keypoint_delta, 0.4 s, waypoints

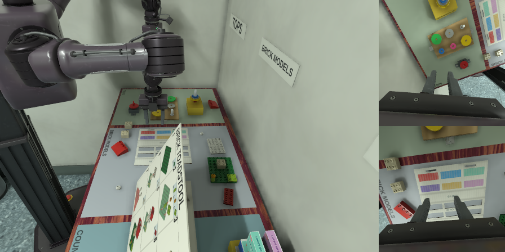R -124 544 762, 0 100 -1, 100 0 6, 53. L -161 351 1094, 0 100 0, -39 0 -92, 25. Base. Camera 642, 2 59 80, 100 -4 0

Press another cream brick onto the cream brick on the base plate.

R367522578501500500501499502 L499501501500499500500499500 B500500500
